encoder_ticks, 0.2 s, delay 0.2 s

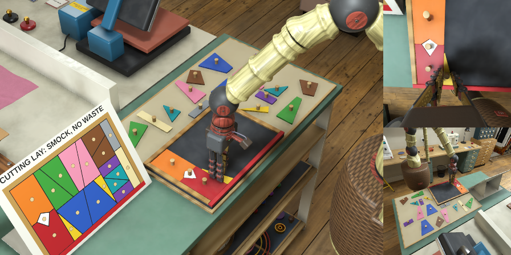R joints -39 11 36 95 1 37 29, 442 335 55, 0 1 -100, 16 -99 -1, 23. Torso joints 243. Base. Camera -300 1231 1354, 50 -52 -69, -73 -69 -1
1606,2174,2458,3127,2054,2471,2378,23,243,0,0,2048

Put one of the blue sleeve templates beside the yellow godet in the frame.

1607,2166,2454,3130,2055,2479,2376,25,243,0,0,2048
